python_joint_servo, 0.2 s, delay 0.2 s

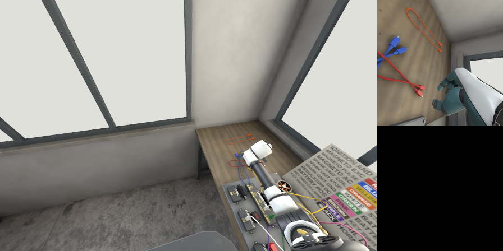R joints 9 35 77 -9 -65 21, 430 -613 83, -26 -47 -84, 87 -49 0, 13, tips 15 27 125, 15 67 126, 7 44 74, -10 40 66, -21 39 60. Torso joints 442. Base. Camera 84 -41 738, 75 -19 -63, -25 -97 -1
arm.servo_j([0.162, 0.609, 1.349, -0.161, -1.141, 0.371])
arm.gripper.move(0.013)
arm.move_thumb(0.015, 0.027, 0.125)
arm.move_index(0.015, 0.067, 0.126)
arm.move_middle(0.007, 0.044, 0.074)
arm.move_ring(-0.010, 0.040, 0.066)
arm.move_little(-0.021, 0.039, 0.060)
torso.move(0.442)
base.move(0.000, 0.000, 0.000)

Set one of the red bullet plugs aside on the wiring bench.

arm.servo_j([0.092, 0.662, 1.243, -0.008, -0.938, 0.449])
arm.move_thumb(0.015, 0.028, 0.125)
